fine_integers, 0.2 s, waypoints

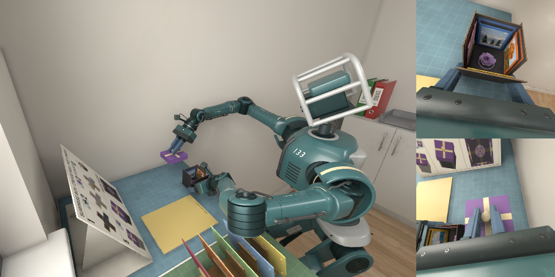R 614 -136 141, 51 55 -67, 74 -67 0, 18. L 481 -46 18, 52 -62 -58, -76 -65 0, 84. Base. Camera 402 742 624, 5 -90 -42, -100 -7 3
61365,-13575,14106,-23805,-10523,-10694,1802,48063,-4593,1782,22668,-10455,11600,8364,0,0,0

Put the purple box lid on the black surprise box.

59091,-15532,14106,-23978,-10174,-10710,0,48138,-4638,1793,22750,-10353,11623,7386,7,-5,-5
